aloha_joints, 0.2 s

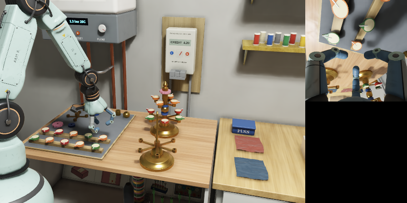R joints 24 13 133 16 14 -33, 351 -162 96, 22 -9 -97, 97 -8 22, 42, tips 0 -30 132, 25 15 132, -25 14 132. Torso joints 252. Base. Camera -695 -660 676, 90 23 -38, 25 -97 0
[0.416, 0.218, 2.314, 0.286, 0.241, -0.583, 0.30, 0.000, -0.030, 0.132, 0.025, 0.015, 0.132, -0.025, 0.014, 0.132, 0.252, 0.000, 0.000, 0.000]

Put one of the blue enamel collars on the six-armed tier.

[0.258, 0.280, 2.219, 0.068, 0.336, -0.289, 0.31, 0.000, -0.030, 0.132, 0.026, 0.015, 0.132, -0.026, 0.015, 0.132, 0.252, 0.000, 0.000, 0.000]
